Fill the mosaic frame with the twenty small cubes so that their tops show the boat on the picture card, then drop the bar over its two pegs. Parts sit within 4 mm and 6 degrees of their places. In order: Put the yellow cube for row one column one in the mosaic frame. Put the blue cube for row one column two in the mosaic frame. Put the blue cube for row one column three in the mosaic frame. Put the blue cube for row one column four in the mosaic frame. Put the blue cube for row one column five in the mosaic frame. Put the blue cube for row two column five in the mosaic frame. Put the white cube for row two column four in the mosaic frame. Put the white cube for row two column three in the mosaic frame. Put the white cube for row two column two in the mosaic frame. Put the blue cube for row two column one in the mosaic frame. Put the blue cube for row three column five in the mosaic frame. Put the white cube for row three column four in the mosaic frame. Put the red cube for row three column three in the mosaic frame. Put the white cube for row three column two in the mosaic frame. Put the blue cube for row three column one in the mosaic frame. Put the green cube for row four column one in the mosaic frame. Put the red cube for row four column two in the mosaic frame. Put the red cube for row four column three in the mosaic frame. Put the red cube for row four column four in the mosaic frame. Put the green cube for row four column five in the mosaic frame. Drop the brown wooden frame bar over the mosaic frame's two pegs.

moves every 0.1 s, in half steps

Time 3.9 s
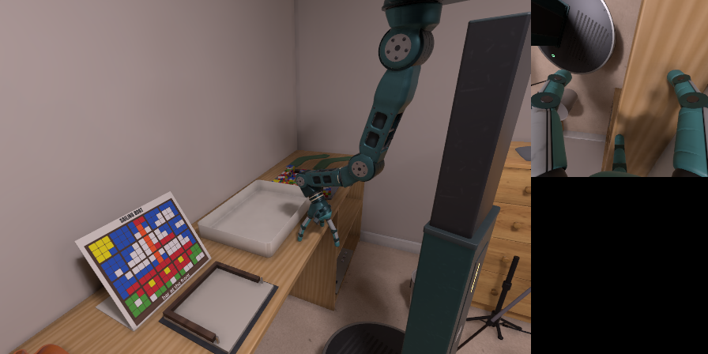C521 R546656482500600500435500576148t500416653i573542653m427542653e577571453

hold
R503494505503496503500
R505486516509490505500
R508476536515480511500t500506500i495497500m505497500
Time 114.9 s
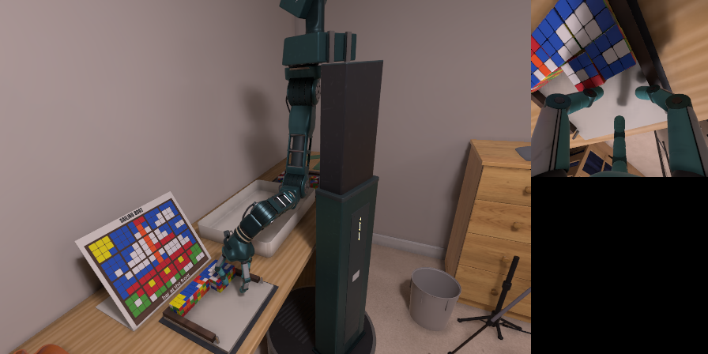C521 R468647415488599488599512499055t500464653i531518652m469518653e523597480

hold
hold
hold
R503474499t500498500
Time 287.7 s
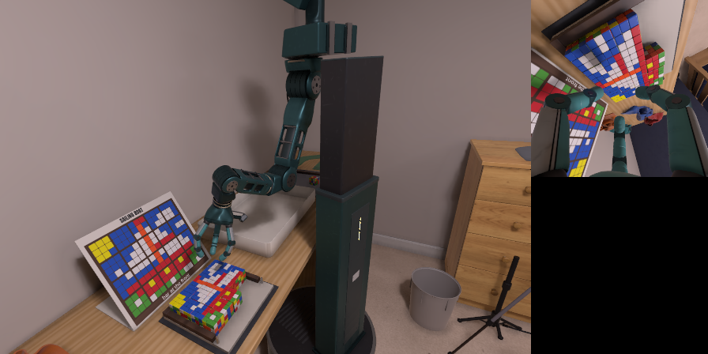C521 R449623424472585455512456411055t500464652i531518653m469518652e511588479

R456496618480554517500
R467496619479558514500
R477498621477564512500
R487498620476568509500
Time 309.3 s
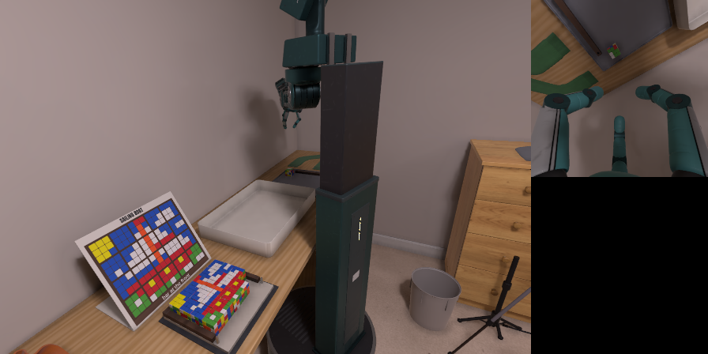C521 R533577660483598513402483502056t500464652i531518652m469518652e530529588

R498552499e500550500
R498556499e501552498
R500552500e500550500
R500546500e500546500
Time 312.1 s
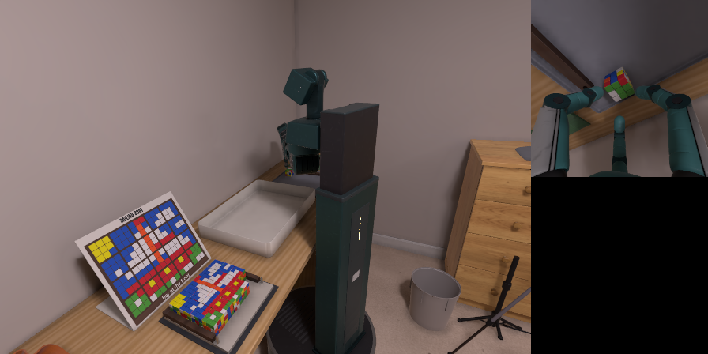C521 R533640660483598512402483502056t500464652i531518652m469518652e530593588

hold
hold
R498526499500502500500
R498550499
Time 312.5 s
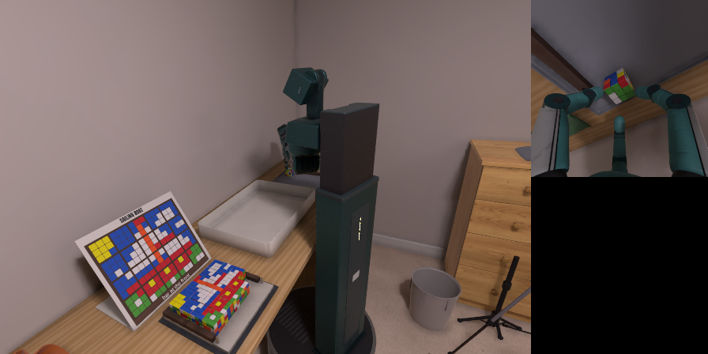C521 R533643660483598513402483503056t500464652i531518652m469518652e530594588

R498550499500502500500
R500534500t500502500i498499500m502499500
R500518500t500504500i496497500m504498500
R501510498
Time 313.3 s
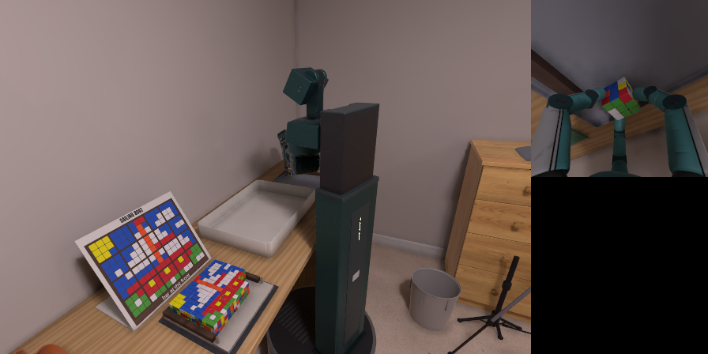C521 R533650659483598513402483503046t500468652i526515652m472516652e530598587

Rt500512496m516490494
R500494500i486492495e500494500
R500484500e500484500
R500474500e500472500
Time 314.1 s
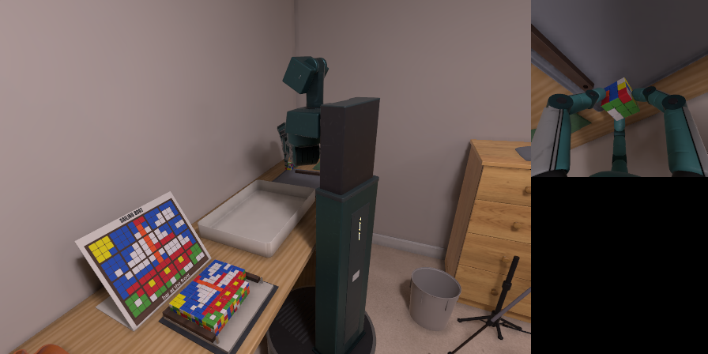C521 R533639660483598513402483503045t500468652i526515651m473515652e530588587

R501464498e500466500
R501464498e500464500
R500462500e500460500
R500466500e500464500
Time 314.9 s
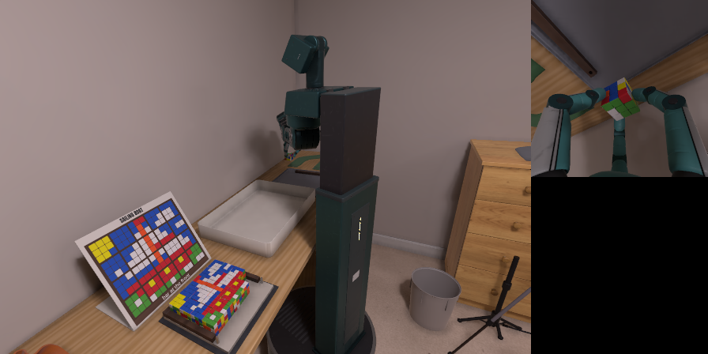C521 R533623660483598513402483503045t500468652i526515651m473515652e529571587

R501462498i487492495m514490494e500462500
R500460500i488492495m514490494e500460500
R500464500i488492495m514490494e500462500
R500464500i488492495m514490494e500464500
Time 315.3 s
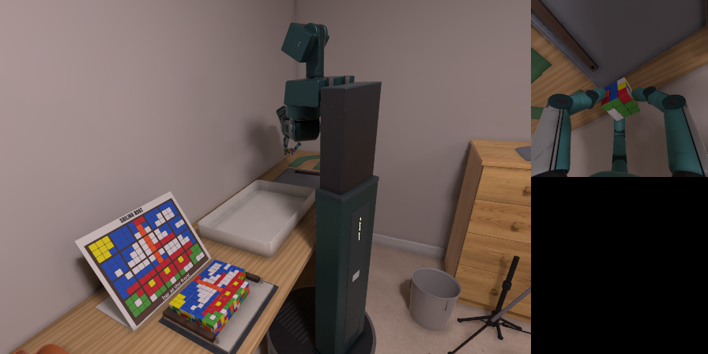C521 R533614660483598513402483503045t500468652i526515651m473515652e529563587

R500464500i488492495m514490494e500464500
R500462500i488492495m514490494e500464500
R501466498i488492495m514489494e500466500
R501462498i488492495m513489494e500462500
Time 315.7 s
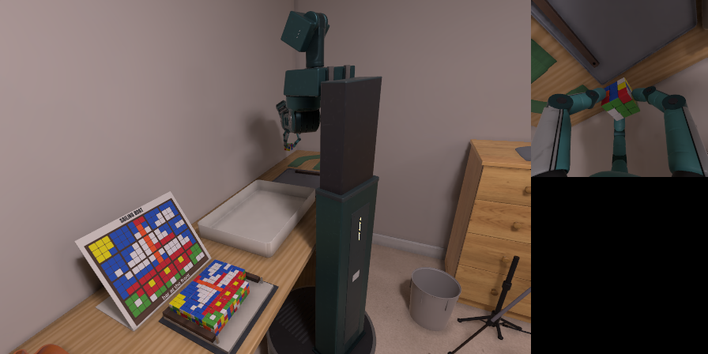C521 R533606659483598513402483503045t500468652i526515651m473515652e529555587

R500460500i488492495m513489494e500458500
R500466500i488492495m513489494e500462500
R500478500i488492495m513489494e500472500
R500490500i488492495m513489494e500486500
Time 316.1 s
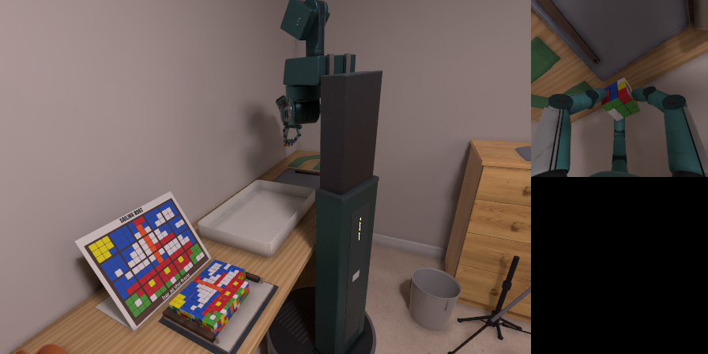C521 R533600659483598513402483503045t500468652i526515651m473515651e530547587

Ri488492495m513489494
Ri488492495m513489494
Ri488492495m513489494
Ri488492495m513489494
Ri488492495m513489494
R494498498502498501500i488492495m513488494
R489498494504496501500i488492495m513488494
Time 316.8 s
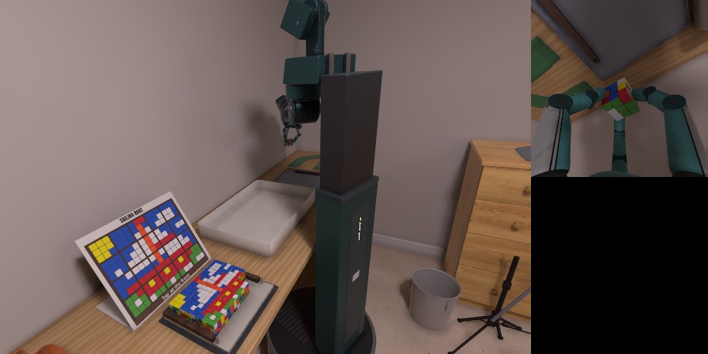C521 R532599659483598513402482503045t500468652i526515651m473515651e529548587

R480498485507492504500i488492496m513488495
R470496476512486508500i488492496m513488495
R460496468518482510500i488491495m513488494
R447494460522480509500i488491495m513488494
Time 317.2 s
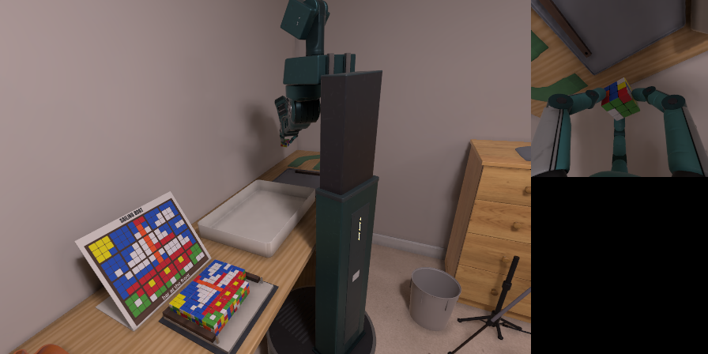C521 R526599655477595520403478492045t500468652i526515652m473515652e528565581

R439494454526478510500i488491495m513488494
R428494442530478512500i488491495m512488494
R415494429533482515500i488491495m512488494
R408494421535488515500i488491495m512488494
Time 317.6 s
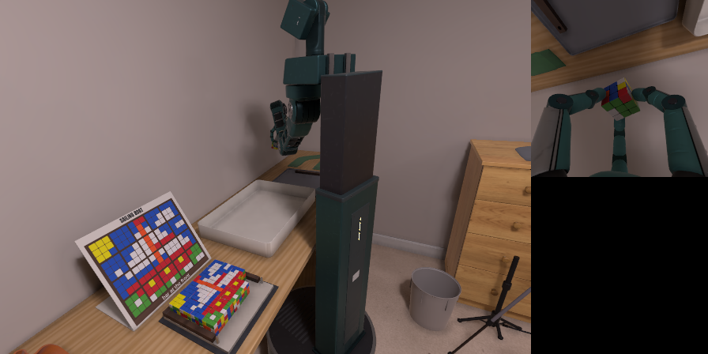C521 R510598643465586536408474472045t500468652i526515652m473515652e523586567

R404496417534496517500i489491495m512488494
R405496416531504520500i489491495m512488494
R408496412529510522500t500513495i489491495m512488494
R411498409525514527500i489491495m512488494
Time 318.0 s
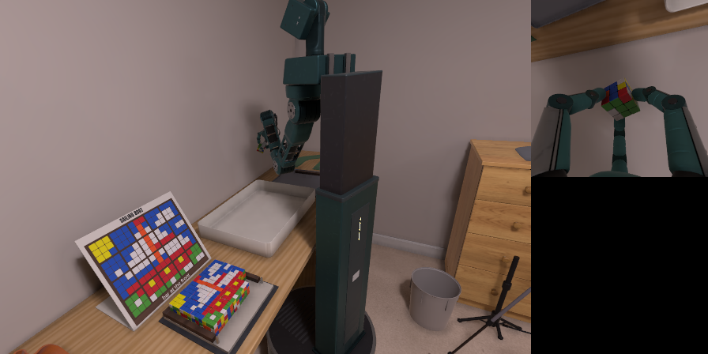C521 R489597625455569556411470467045t500468652i526515652m473515652e516602547

R414498408521516532500i489491495m512488494
R417498405518518537500i489491495m512487494
R421498404512518542500i489491495m512487494
R424500401506518546500i489491495m512487494
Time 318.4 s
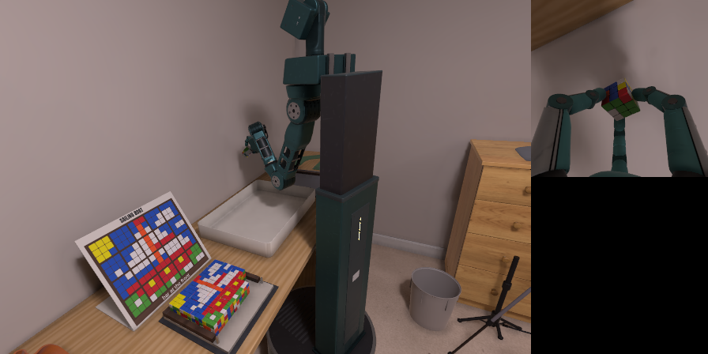C521 R473596607449550570416454472045t500469651i526515652m473516652e514610526

R427500397503516551500i489491495m512487494
R431500394499514556500i489491495m512487494
R435500394491512560500i489491495m512487494
R439500393485510562500i489491495m512487494
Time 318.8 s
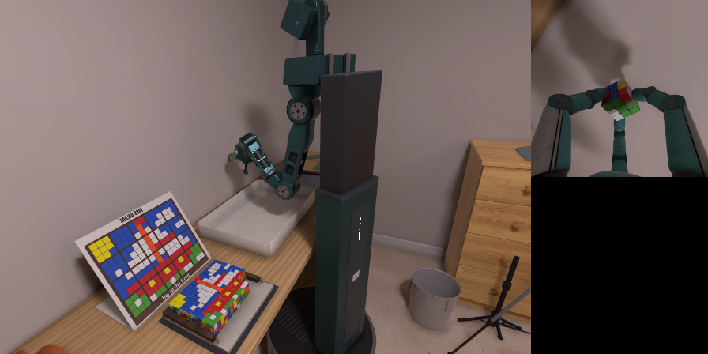C521 R457595584443528578437425481045t500469651i526515652m473515652e519614512

R443500390478506562500i489492495m512487494
R446500386472502562500i489492495m512487494
R448502387464500560500i489492495m512487494
R453502384457496558500i489492495m512487494
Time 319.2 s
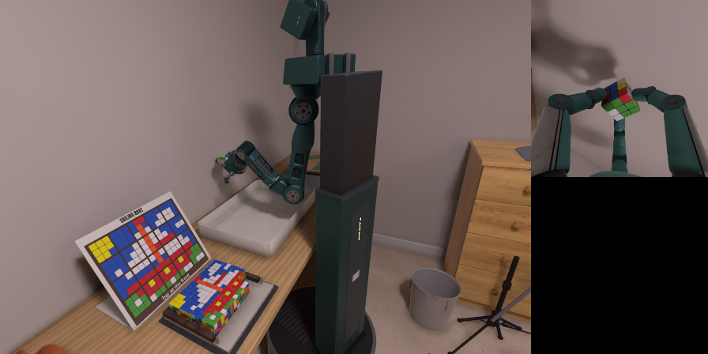C521 R443595556437513577483402502045t500469651i526515652m473515652e524615505

R455502383451494556500i490492496m512487494
R460502382443492549500i490492496m512487494
R462502381439488541500i490492496m512487494
R464502382435488532500i490492496m512487494
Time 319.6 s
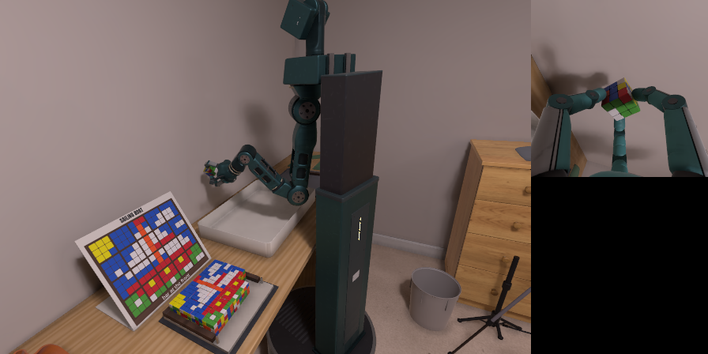C521 R434596530428518568517411542045t500469651i526515652m473515652e526616502

R468504381430488522500i490492496m512487494
R471504380430486509500i490492496m512487494
R473504380431486499500i490492496m512487494
R475506379433488487500i490492496m512487494
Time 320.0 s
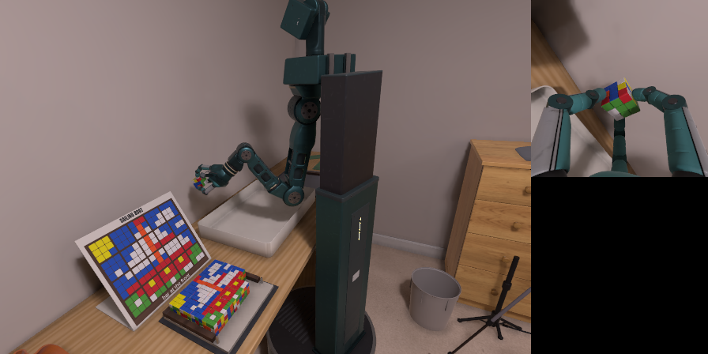C521 R428598503422541547519445581045t500469651i526515652m473516652e519615500

R478508378434490475500i490492496m512487494
R482508377440490464500i490492496m512487494
R487508376447490456500i490492496m512487494
R492510378456490446500t500513495i490492496m512487494
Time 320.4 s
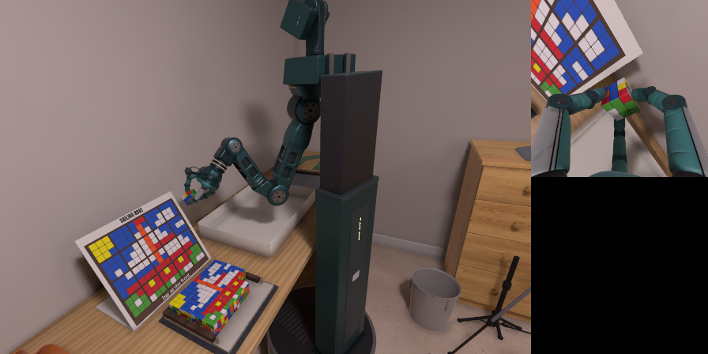C521 R425601475434574516505483598045t500469651i526515652m473516652e502609494

R499510378462490440500i490492496m512487494
R507510378472488437500i490492496m512486494
R516512381481488435500i490492496m512486494
R530510384488488438500i490492496m512486494
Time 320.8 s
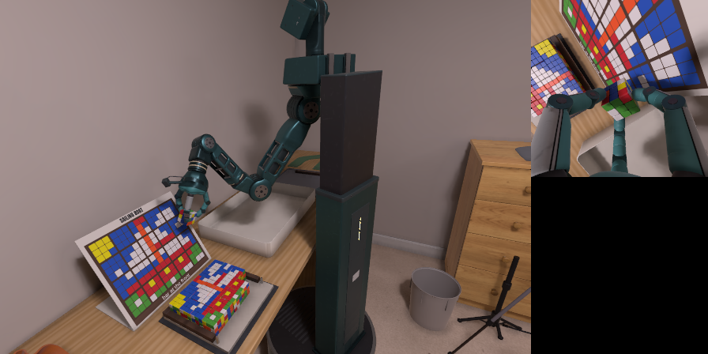C521 R429605448475597495495504600045t500469651i526515652m473516652e485598485

R546510389495490442500i490492496m512486494
R564514396503492451500i490492496m512486494
R579522408511494459500i490492496m512486494
R596530423515498471500i490492496m512486494
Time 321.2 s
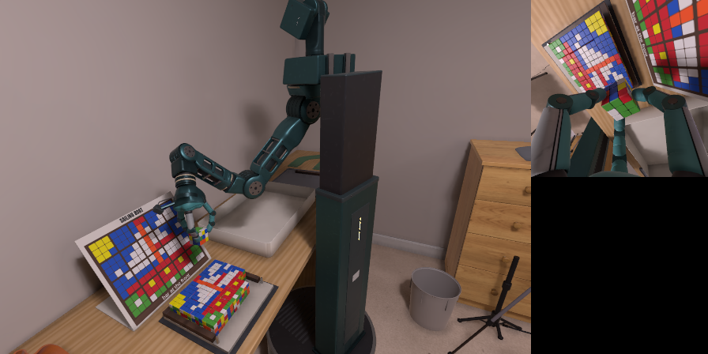C521 R441608428510599496491505599045t500469651i526515652m473516652e481590472

R607538439517502485500i491492496m512486494
R616546457520506496500i491492496m512486494
R620550471520508504500i491492496m512486494
R610554484516508509500i491492496m512486494
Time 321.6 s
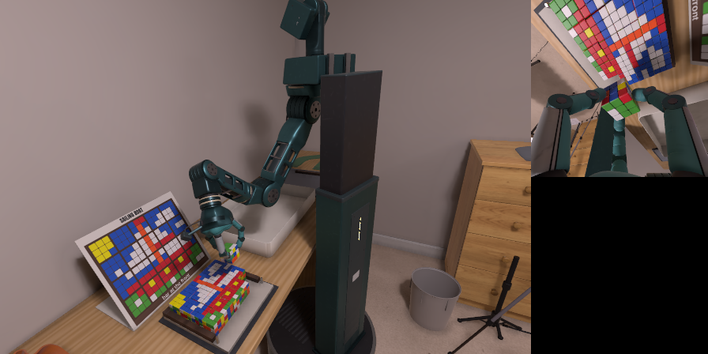C521 R469619415519597512495489599045t500469651i526515652m473515652e496597465

R592556495511508512500i491492496m512486494
R561560500507506511500t500514495i491492496m512486494
R533564502503504505500i491492496m512486494
R512544502i491492496m512486494
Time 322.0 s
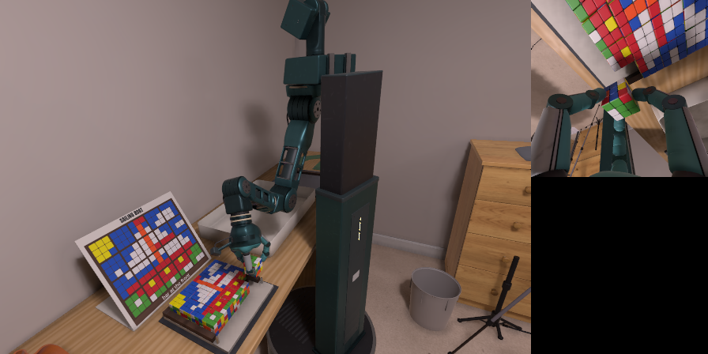C521 R483632415513598517500483598045t500469651i526515652m473516652e510605469

R502518501500500500500i491492496m512486494
Ri491492496m512486494
Ri491492496m512486494
Ri491492496m512486494
Ri491492496m512486494
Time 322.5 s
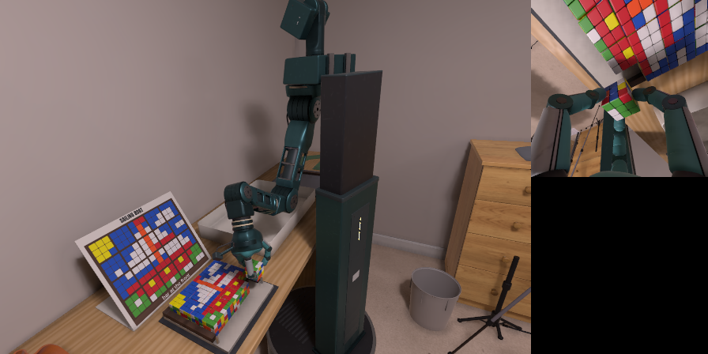C521 R483634415513598517500483598045t500469651i526515652m473516652e510605470

Ri491492496m512486494
Ri491492496m512486494
Ri491492497m512486494
R502504501i491492497m512486494
R503508503500498500500i491492496m512486494
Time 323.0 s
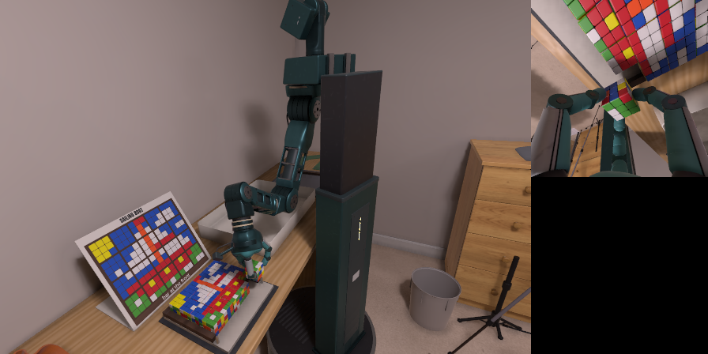C521 R483635415513598517500483598045t500469651i526515652m473515652e511606470

R503514503500496500500i491492496m512486494
R501520503i491492496m512486494
R497524497i491492496m512486494
R495524490i491492496m512486494
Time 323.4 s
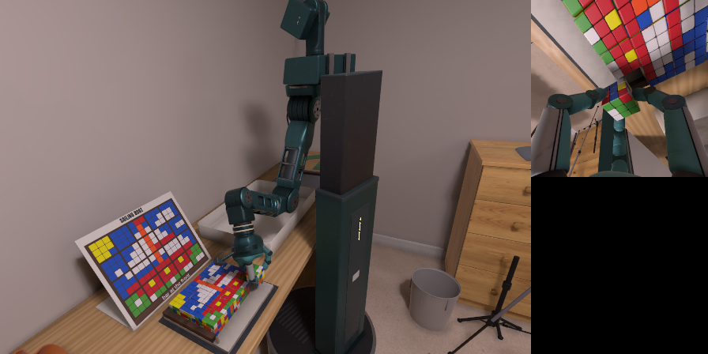C521 R483640415513598517499483598045t500469651i526515652m473516652e511606471

R495524490i491492496m512486494
R497524495i491492496m512486494
R500526500i491492496m512486494
R501526503t500512496i492493497m512489495
